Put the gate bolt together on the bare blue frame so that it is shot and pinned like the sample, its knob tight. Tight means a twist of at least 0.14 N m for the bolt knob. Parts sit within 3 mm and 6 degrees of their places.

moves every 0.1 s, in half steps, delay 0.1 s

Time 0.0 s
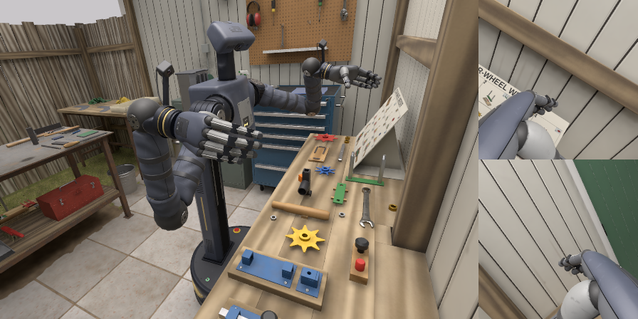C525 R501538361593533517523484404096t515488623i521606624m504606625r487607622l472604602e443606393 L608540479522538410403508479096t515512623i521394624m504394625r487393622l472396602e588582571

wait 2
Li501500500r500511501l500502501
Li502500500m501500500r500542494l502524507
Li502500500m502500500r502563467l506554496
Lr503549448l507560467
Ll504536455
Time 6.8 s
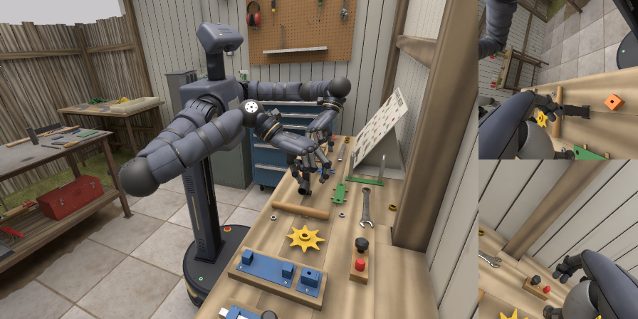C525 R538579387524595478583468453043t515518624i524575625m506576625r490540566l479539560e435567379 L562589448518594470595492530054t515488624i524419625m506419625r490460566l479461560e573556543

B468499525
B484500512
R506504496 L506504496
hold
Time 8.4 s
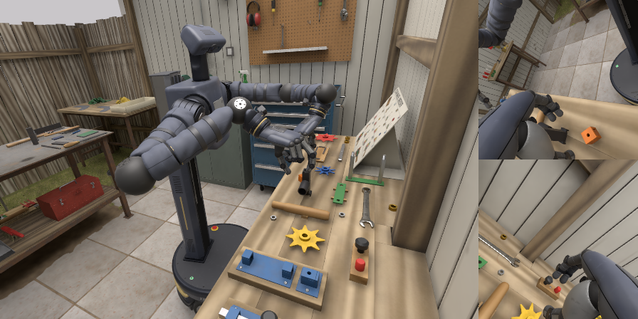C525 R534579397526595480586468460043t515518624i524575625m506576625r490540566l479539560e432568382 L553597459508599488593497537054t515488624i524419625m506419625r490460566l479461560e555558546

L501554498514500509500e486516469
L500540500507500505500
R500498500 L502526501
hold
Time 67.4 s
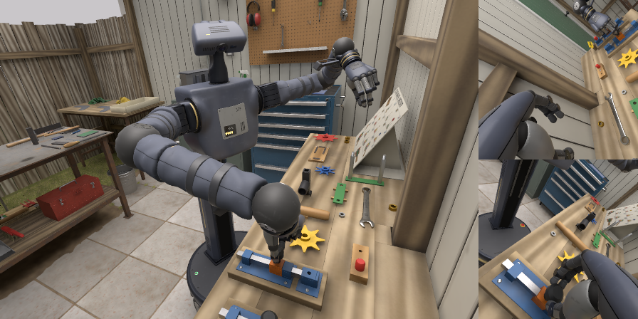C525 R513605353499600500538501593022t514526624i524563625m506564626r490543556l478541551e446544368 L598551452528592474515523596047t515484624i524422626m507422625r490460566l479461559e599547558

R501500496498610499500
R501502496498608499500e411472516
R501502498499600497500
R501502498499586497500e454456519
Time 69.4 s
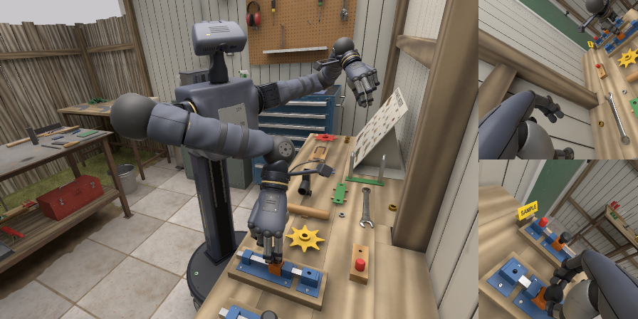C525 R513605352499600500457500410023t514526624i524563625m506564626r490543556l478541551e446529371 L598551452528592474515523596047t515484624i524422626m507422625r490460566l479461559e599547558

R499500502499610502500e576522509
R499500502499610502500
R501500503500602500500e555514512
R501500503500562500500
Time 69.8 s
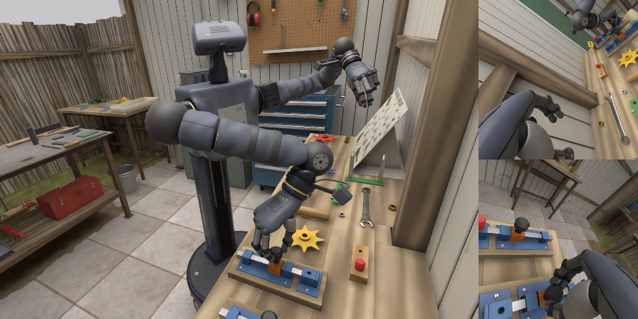C525 R513605352499600500405499469022t515526624i524563625m506564626r490543556l478541551e462534373 L598551452528592474515523596047t515484624i524422626m507422625r490460566l479461559e599547558

R500500500500522500500
Rt502513497i499495499m500492497
Rt501511498i499496499m500494497
hold
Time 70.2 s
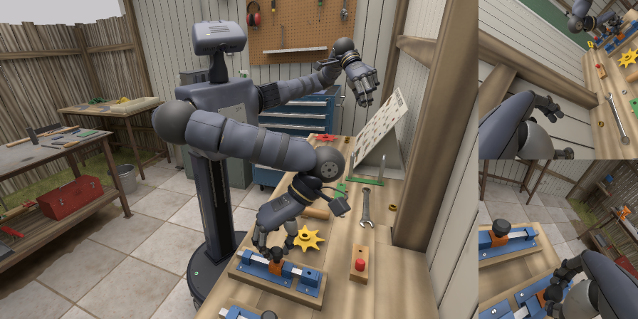C525 R513605352499600500401499487023t516526624i524563625m506563626r490543556l478541551e466534374 L598551452528592474515523596047t515484624i524422626m507422625r490460566l479461559e599547558

R502500501500498500500t500506499i500498499m500497499
R502500501500496500500t500500499i500499500m500500501
R504500500498492499500t500499500i500501500m500501500
R504502500498484499500t500497500i500503500m500502500
R503502499500460500500t500497500i500504500m500503500e489480502
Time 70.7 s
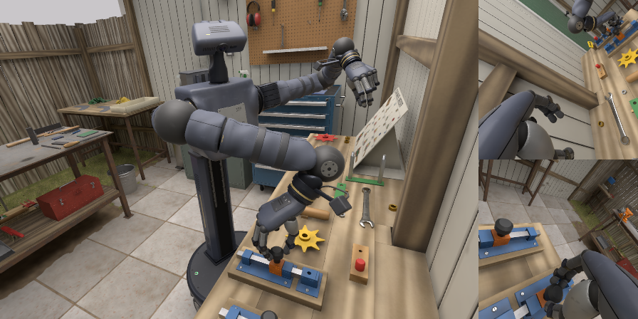C525 R513605352499600500401499484026t516524624i524564625m506565626r490543556l478541551e466534374 L598551452528592474515523596047t515484624i524422626m507422625r490460566l479461559e599547558

R501500498500424500500t500496500i500506500m500507499r500499502l500499501
R501498498500402500500t500499500m500507499r500500504l501497503
R498498499500394500500m500503499r500499504l501498505e436470493
R499500497503394499500
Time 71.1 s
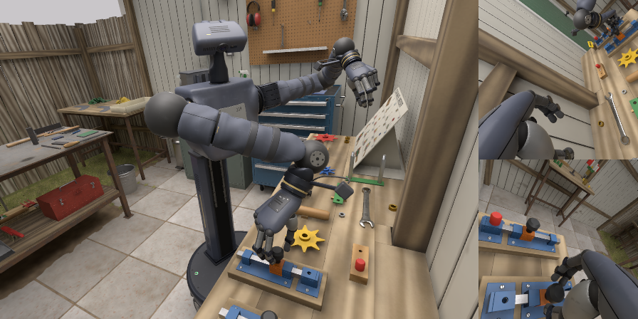C525 R514605352499600499421499439035t516521624i524571625m506572625r490543558l478540552e460529374 L598551452528592474515523596047t515484624i524422626m507422625r490460566l479461559e599547558

R500500500503394499500r500497504l500500502
R502500501500394500500t499501500r500498504l500500502e402514487
R502500501500394500500r500499505
R500500500500396500500r500500502l501500502
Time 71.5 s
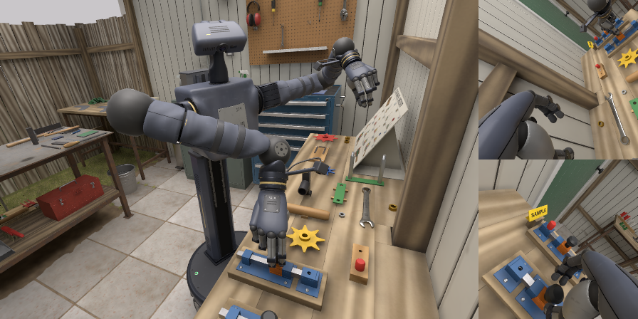C525 R514605352499600500488500401035t515522624i524571625m506572625r490540563l478539556e442528371 L598551452528592474515523596047t515484624i524422626m507422625r490460566l479461559e599547558

R500498500501396498500r500500502
R500500500503402499500l500500502e415536504
R499500497501412498500
R499502497501420498500
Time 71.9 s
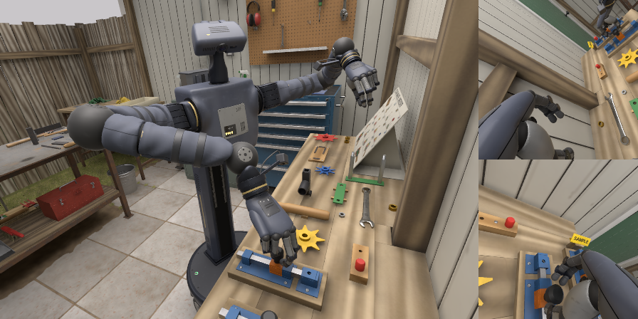C525 R514605352499600500561501421035t515522624i524572625m506572625r490540566l479539559e422534371 L598551452528592474515523596047t515484624i524422626m507422625r490460566l479461559e599547558

R501502498502426501500
R501500498502428501500
R501498498501430498500e491534496
R501498498501428498500e499558491
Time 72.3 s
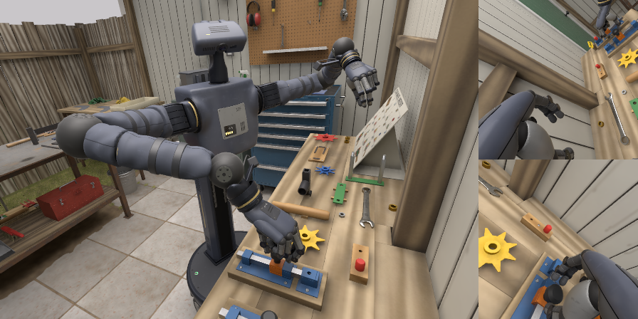C525 R514605352499600500594501466035t515522624i524572625m506572625r490540566l478539560e415538372 L598551452528592474515523596047t515484624i524422626m507422625r490460566l479461559e599547558

R500500500500424500500
R497502501500420500500
R501500503500410500500
R501500503500398500500
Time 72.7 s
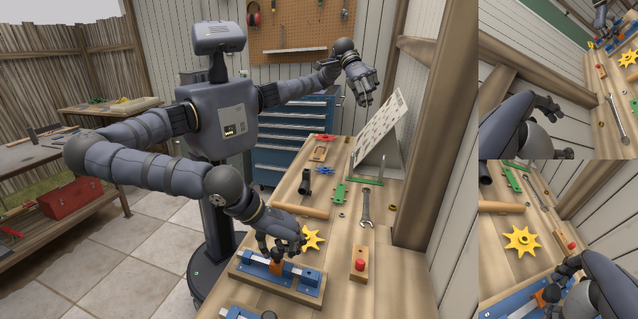C525 R514605352499600500598501520035t515522624i524572625m506572625r490540566l478539560e417548370 L598551452528592474515523596047t515484624i524422626m507422625r490460566l479461559e599547558

R501500503501392498500
R500500500500392500500e604508490
R498500499500392500500
R500498500500392500500
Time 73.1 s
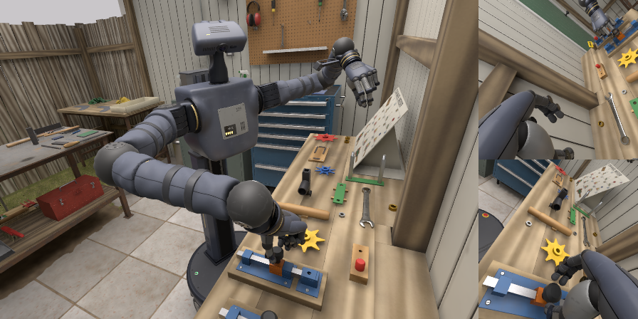C525 R514606352500600500556500583035t515522624i524572625m506572625r490540566l478539560e435552367 L598551452528592474515523596047t515484624i524422626m507422625r490460566l479461559e599547558

R499502502499392502500e611494512
R498500499497392501500
R498498499497392501500e582478520
R498500499497398503500e569458521
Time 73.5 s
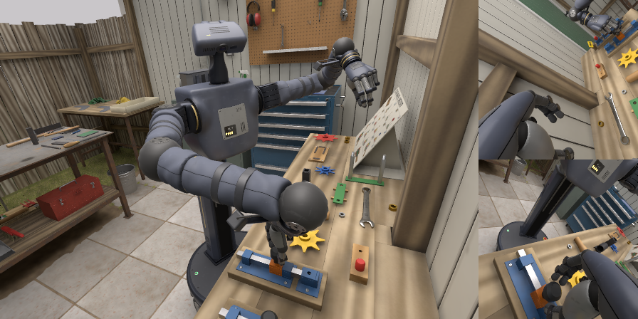C525 R514605352501600501480500598035t515522624i524572625m506572625r490540566l478539560e457552369 L598551452528592474515523596047t515484624i524422626m507422625r490460566l479461559e599548558

R497498497497432503500
hold
hold
hold
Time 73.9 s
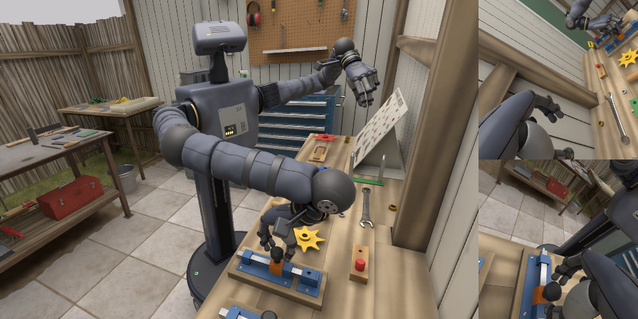C525 R514605353500600500435500576035t515522624i524572625m506572625r490540566l478539560e466547372 L598551453528592474515523596047t515484624i524422626m507422625r490460566l479461559e599547558

hold
hold
Rt500505500i500495500m500495500
R500500500500498500500
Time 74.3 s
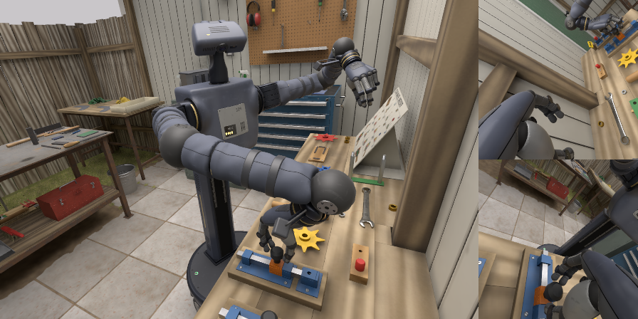C525 R514605352500600500435500576035t515522624i524572625m506572625r490540566l478539560e466547372 L598551452528592474515523596047t515484624i524422626m507422625r490460566l479461559e599547558

Rt500505500i499495500m500495500
R500500500500500500500t500504500i499494500m500495500
Rt500499500i500499500m500495500
Rt501505499i500497499m500499499r500500499
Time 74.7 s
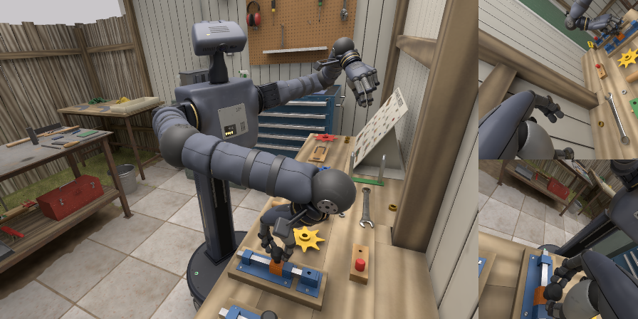C525 R514605352499600500435500576025t515526625i524567626m506566626r490540566l478539560e466547372 L598551452528592474515523596047t515484624i524422626m507422625r490460566l479461559e599547558

Rt501511497i499495498m500498498r500500497l501501498
Rt501512497m500497498
R500500500500520500500r500500497l501500497
R500500500500562500500i499493499m500495499r500500497l500500498e473502492
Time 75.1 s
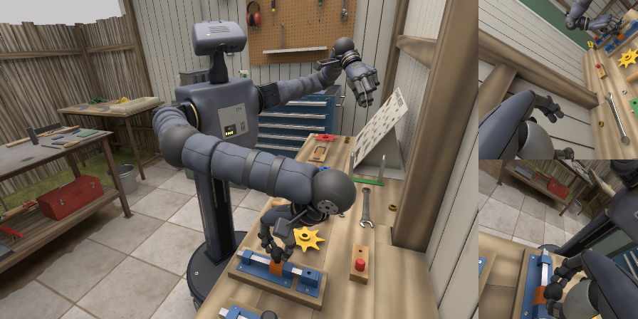C525 R514605352499600500436500577023t515528624i524567625m506566625r490540564l479540558e466547372 L598551452528592474515523596047t515484624i524422626m507422625r490460566l479461559e599547558

R500500500498596499500r500500497l500500498
R500500500498608499500i499493498r500500497l500500498
R500500500501610498500t501511497m500495498r500500497l501501498e404496481
R502500501501610498500t501512497i499492498l501501498
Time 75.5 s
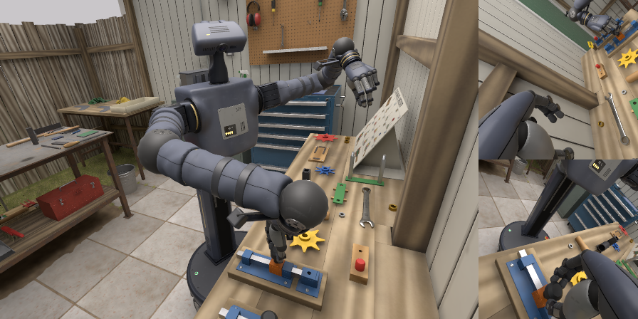C525 R514605352499600499500501600023t515528624i524566626m506565625r490540560l479540555e456548369 L598551452528592474515523596047t515484624i524422626m507422625r490460566l479461559e599547558

R502500501500610500500t501514497m500494498r500501498l500501498
R503500499500610500500r500501498l500500498e392488502
R503500499501608498500t502514496m500495498l500501498
R503500499499606497500t502515496r499501499e411474516
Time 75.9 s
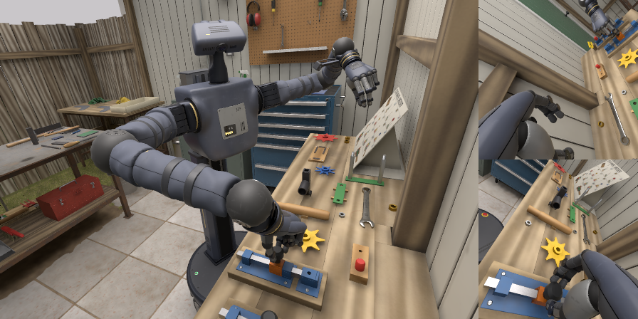C525 R514605352498600500573501568023t515528624i525566626m506565625r491541557l479541552e433546368 L598551452528592474515523596047t515484624i524422626m507422625r490460566l479461559e599547558

R504500500498600499500
R504500500498586499500
R504500500501574498500r500502499e477456515
R505500498501568498500
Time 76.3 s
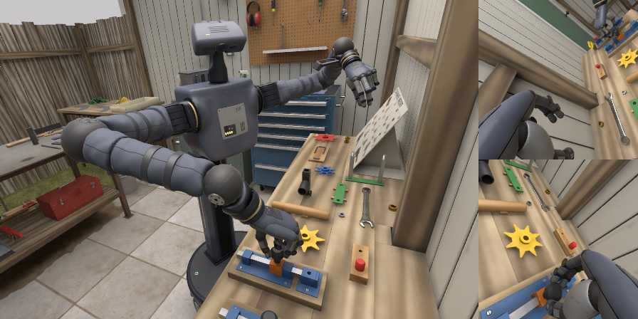C525 R513605352499600499600501507023t514527624i524565625m506565625r490541557l479542551e418539371 L598551452528592474515523596047t515484624i524422626m507422625r490460566l479461559e599547558

R505500498498564499500e502452511
R504500500498562499500e504474506
R504500500500562500500e503500499
R503502497499568502500e507520492
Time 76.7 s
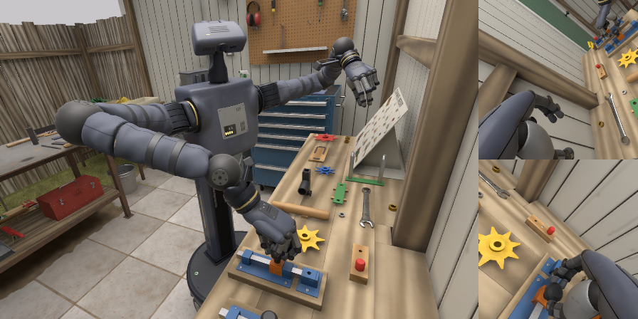C525 R514605352500600500592500461023t513527624i524565625m506565625r490543556l479542551e417531373 L598551452528592474515523596047t515484624i524422626m507422625r490460566l479461559e599547558

R504500495497578501500e518538485
R502500494497588501500t505515496e532536482
R502500494497598501500
R504500495497606501500
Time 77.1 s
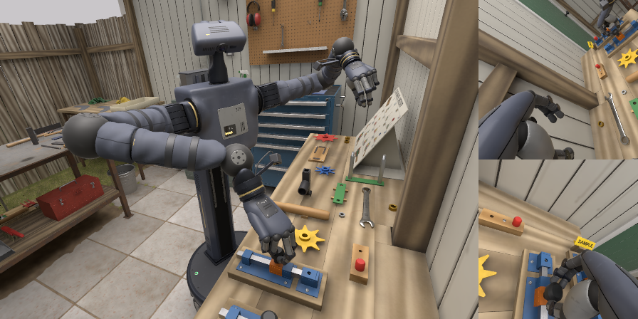C525 R513605352500600501554501416023t514527624i524565625m506565625r490543556l479542551e420537371 L598551452528592474515523596047t515484624i524422626m507422625r490460566l479461559e599547558

R504500495497610501500e602486491
R503500497499612502500
R501500496499612502500e607490504
R501500496499612502500
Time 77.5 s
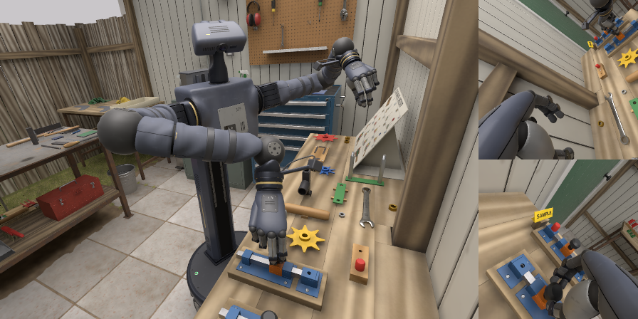C525 R513605352501600501477501403023t514527624i524565625m506564625r490543556l479542551e439535369 L598551453528592474515523596047t515484624i524422626m507422625r490460566l479461559e599547558

R501500498499610504500e590508510
R502500501499610504500e586504515
R502500501499612502500e581490522
R502500501501604503500e564492522
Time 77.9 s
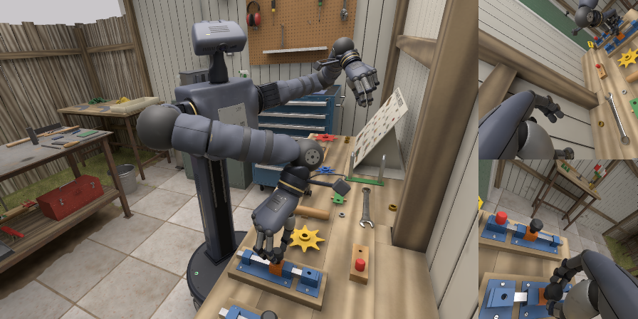C525 R513605352500600499414500450023t514528624i524565626m506565625r490543556l479542551e457536371 L598551452528592474515523596047t515484624i524422626m507422625r490460566l479461559e599547558

R503498499501566503500
hold
R502500501500504500500
hold
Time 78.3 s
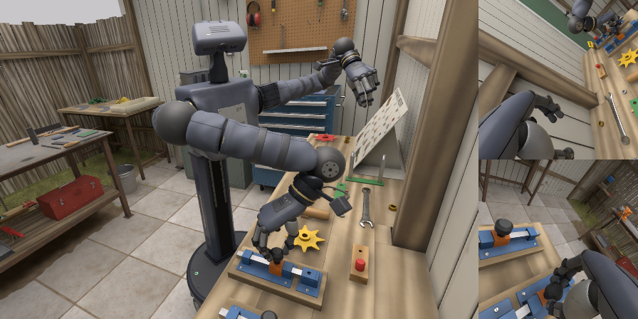C525 R513605352499600499401499487023t514528624i524566626m506565625r490543556l479542551e466535374 L598551452528592474515523596047t515484624i524422626m507422625r490460566l479461559e599547558

hold
R500500500502498501500t503511497i498494498m500496499
R501500498502496501500t501504499i499498499m500499499
R499500497502488501500t500499500i500501500m500501500
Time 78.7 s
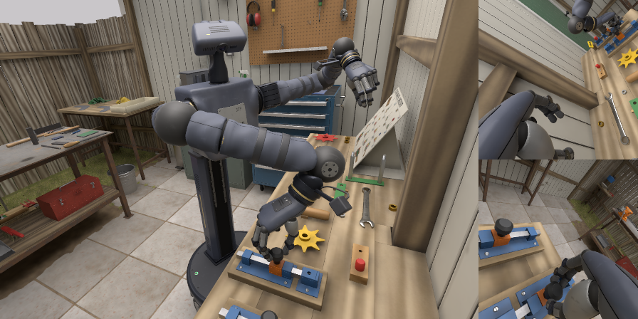C525 R513605352499600500401499486023t515528624i524566626m506566625r490543556l479542551e466535374 L598551452528592474515523596047t515484624i524422626m507422625r490460566l479461559e599547558

R499500497500474500500t500498500i501502500m500502500
R499500497501442498500t500497500i500503500m500503500e475478497
R499500497501412498500t500496500i500504500m500504500
R498498499500396500500e445468494
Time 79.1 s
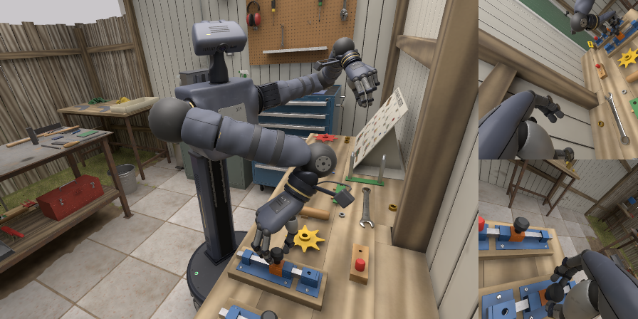C525 R513606351500600500410500456029t515525624i524570626m506569625r490543556l479542551e463533374 L598551452528592474515523596047t515484624i524422626m507422625r490460566l479461559e599547558

R499498502500394500500t500498500m500501500
R500500500500394500500i500501500r500499501l500499501e424482493
R500502500502394501500r500500503l500498504
R500500500502394501500m500501500r500499504l500499503e399516490
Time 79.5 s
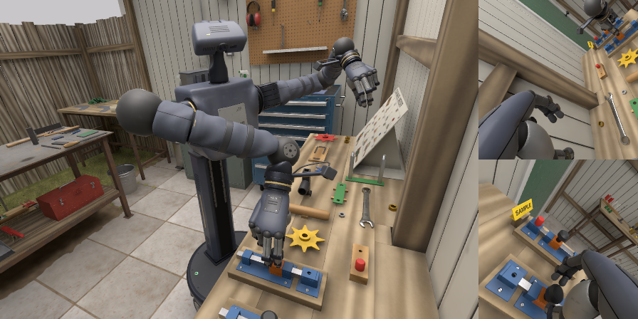C525 R514605351500600500469500405034t514522624i524572626m506571625r490542557l478541552e449527372 L598551452528592474515523596047t515484624i524422626m507422625r490460566l479461559e599547558

R500500500501394498500i499500500r500498507l501499505
R500500500501394498500i499499500
R500498500501396498500r500499505l500499504e409520509
R501498498501406498500r500500502l500500502
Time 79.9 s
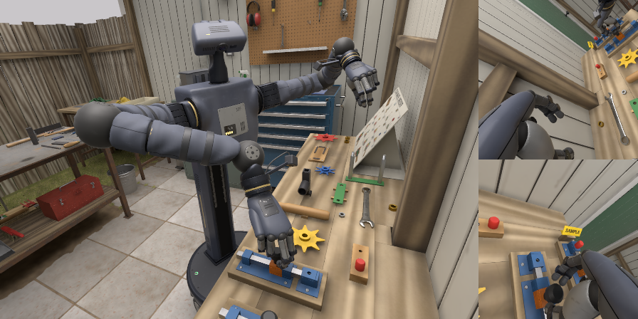C525 R514606352499600500546501411034t514522624i524572626m506572625r490540564l479539557e428532371 L598551452528592474515523596047t515484624i524422626m507422625r490460566l479461559e599547558

R501500498501418498500l500500502
R501500498503424499500r500500501
R501500498503430499500
R501500498501432498500e486532497
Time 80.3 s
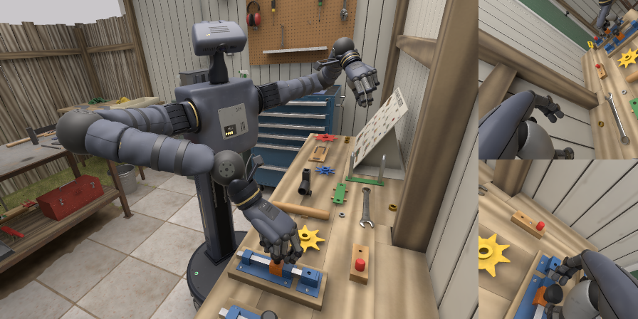C525 R514605352499600501589501454034t515522624i524571626m506572625r490540566l479539560e416535372 L598551452528592474515523596047t515484624i524422626m507422625r490460566l479461559e599547558

R500500500498432499500e490556492
R500500500500428500500e504568489
R500500500500422500500e515568489
R500500500500416500500e535562485
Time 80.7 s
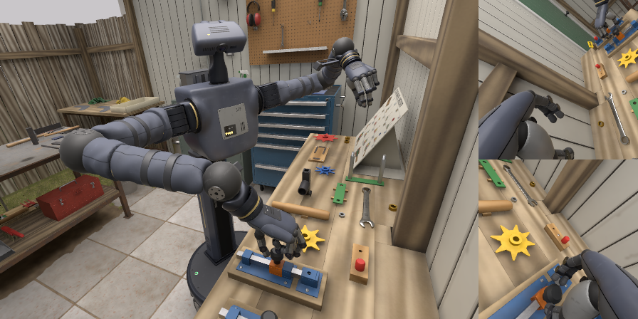C525 R514605352499600500600501504035t515522624i524571626m506572625r490540566l479539560e415545371 L598551452528592474515523596047t515484624i524422626m507422625r490460566l479461559e599547558

R499500502500406500500
R499500502501396498500
R502500501501392498500e597512487
R502500501500392500500
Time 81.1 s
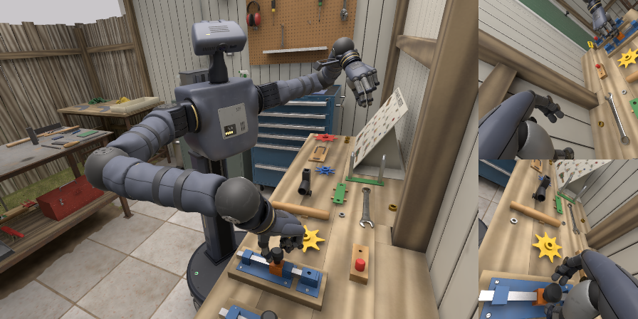C525 R514605352500600500573500569035t515522624i524571626m506572625r490540566l479539560e426555368 L598551452528592474515523596047t515484624i524422626m507422625r490460566l479461559e599547558

R500498500500392500500e611488499
R497500501499392502500
R498498499497392501500
R498498499497392501500e591482519
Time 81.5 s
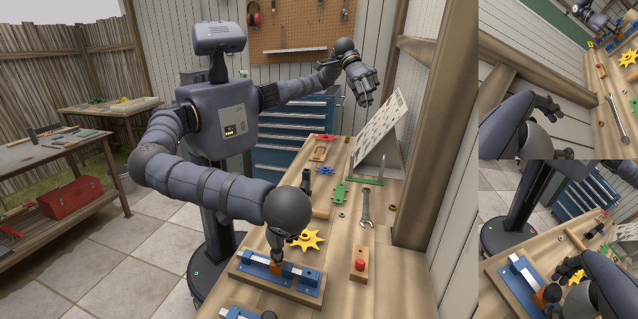C525 R513606352500600501502499600035t515522624i524571626m506572625r490540566l479539560e449555368 L598551452528592474515523596047t515484624i524422626m507422625r490460566l479461559e599547558

R499498497497394501500e580452521
R499498497497410501500e561444519
R499496497497448501500
hold
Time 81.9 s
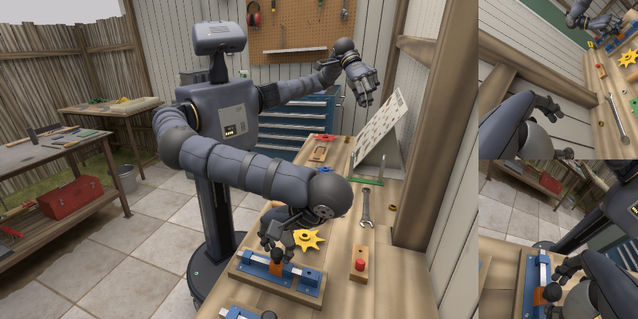C525 R514605352500600501437499578035t515522624i524571626m506572625r490540566l479539560e465548372 L598551452528592474515523596047t515484624i524422626m507422625r490460566l479461559e599547558

hold
hold
hold
R500500500
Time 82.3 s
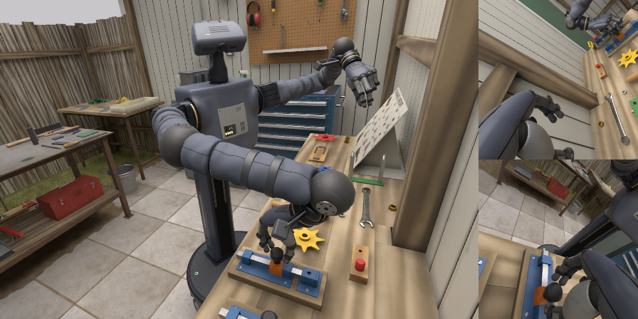C525 R513605352500600500435500576035t515522624i524571626m506572625r490540566l479539560e466547372 L598551452528592474515523596047t515484624i524422626m507422625r490460566l479461559e599547558

R500500500
R500500500
hold
hold
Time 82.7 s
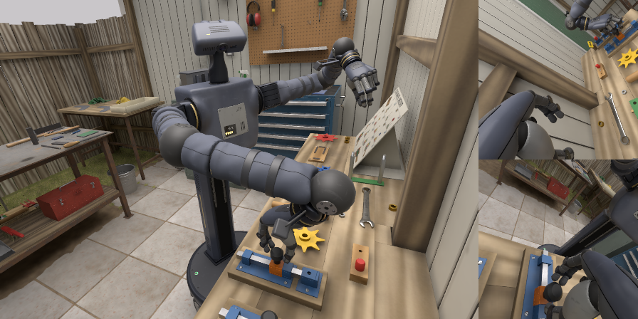C525 R513605352500600500435500576035t515522624i524571626m506572625r490540566l479539560e466547372 L598551452528592474515523596047t515484624i524422626m507422625r490460566l479461559e599547558

Rt500501500i500497500m500499500
Rt500505500i500494500m500496500
Ri500494500
Rt500504500i500494499m500496500
Rt500504500i500499499m500496500
